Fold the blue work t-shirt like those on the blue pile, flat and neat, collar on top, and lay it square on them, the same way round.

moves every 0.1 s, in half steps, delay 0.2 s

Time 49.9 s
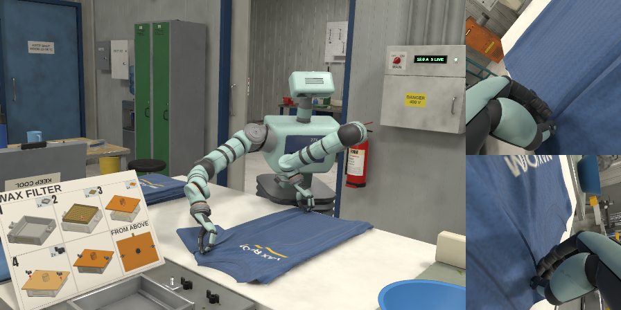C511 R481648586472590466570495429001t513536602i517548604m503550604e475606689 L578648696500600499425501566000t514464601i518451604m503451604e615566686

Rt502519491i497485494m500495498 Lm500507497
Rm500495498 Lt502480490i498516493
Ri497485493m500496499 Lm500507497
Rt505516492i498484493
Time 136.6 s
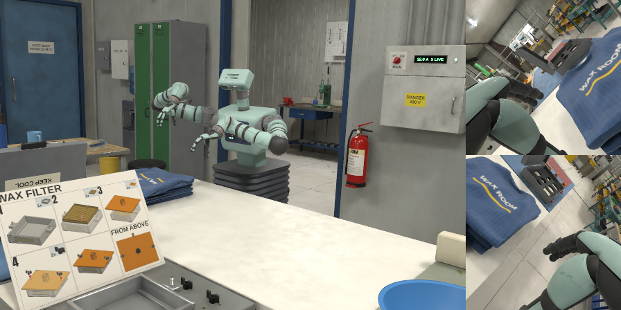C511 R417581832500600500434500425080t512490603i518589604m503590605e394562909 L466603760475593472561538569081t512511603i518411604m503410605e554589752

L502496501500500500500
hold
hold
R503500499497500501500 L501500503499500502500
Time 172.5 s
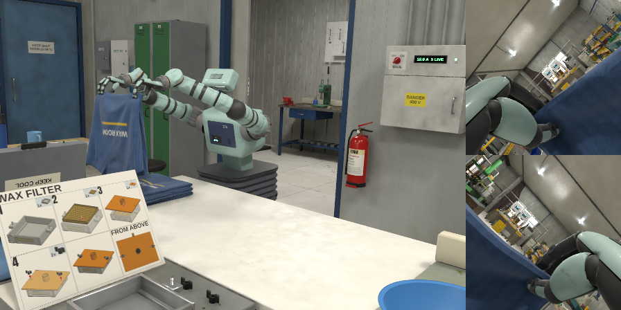C511 R362537737456574449451433445004t514532604i519548605m503549605e392546843 L406537698456575450549566556004t514468604i517451605m504452605e505550740

R485500484485500513500 L485500484483500514500
R485500484484500515500 L486498483484500515500
R486500483483500514500i498487495 L484500482484500515500
R482502481483500514500 L482500481484500515500
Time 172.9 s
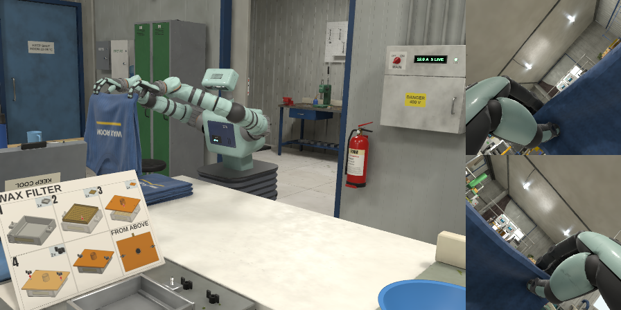C511 R358538733448563442459422453004t513532604i519548605m503549605e391550841 L402538694449563441542578547004t514468604i517451606m504452605e505553740

R484500482485500513500 L484502482485500513500
R485502484488500512500 L486502483486500511500
R488500488489500510500 L489502486489500510500
R491500491490500508500 L492502490491500509500
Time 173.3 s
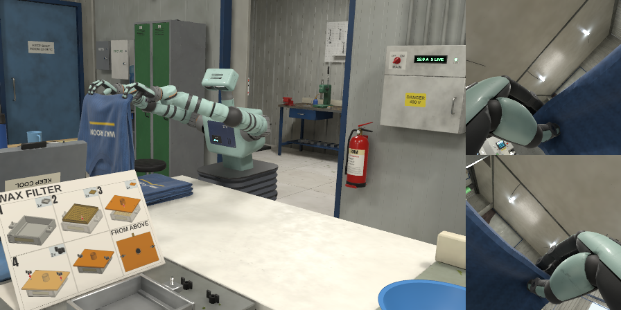C511 R353538728443550435467413462004t513532604i519548605m503549605e392555838 L398538689443551435533586538004t514468604i517451606m504452605e501558740

R494500493493500506500 L494500495492500507500
R496500498496500505500 L497498497494500504500
R501498503497500503500 L500498500
R503496503
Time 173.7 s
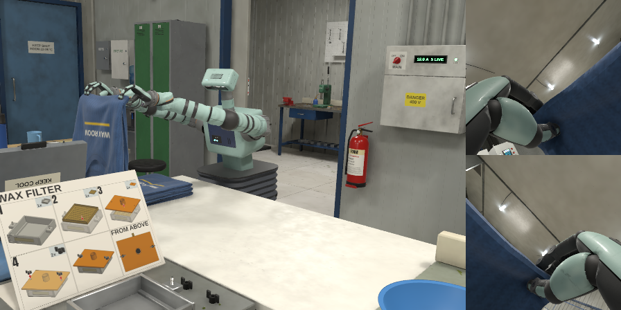C511 R350539724440542432472409468004t513532604i519548605m503549605e394558834 L395539685440542432528591532004t514468604i517451606m504452605e498561741

hold
hold
hold
hold
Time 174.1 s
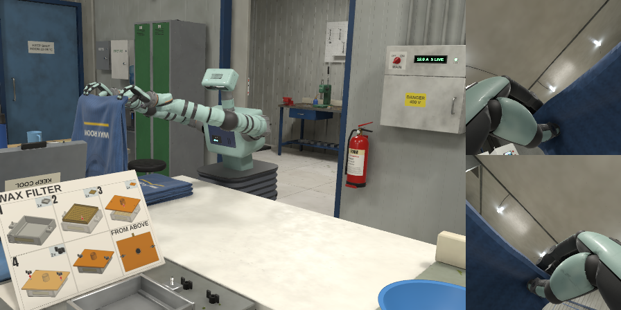C511 R350539724440540431473409470004t513532604i519548605m503549605e394559834 L395539685440541431527591531004t514468604i517451606m504452605e497562741

hold
hold
hold
hold
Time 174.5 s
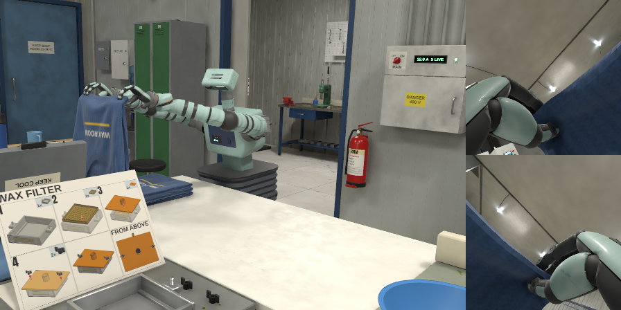C511 R350539724440541431473409470004t513532604i519548605m503549605e394559834 L395539685440541431527591531004t514468604i517451606m504452605e497562741

hold
hold
hold
hold
